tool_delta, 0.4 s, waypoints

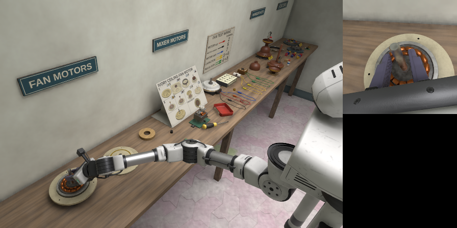R -399 813 670, -78 57 25, 31 0 95, 30. Base. Camera 919, 3 57 82, 100 -5 0

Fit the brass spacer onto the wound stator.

R523506359500500500500
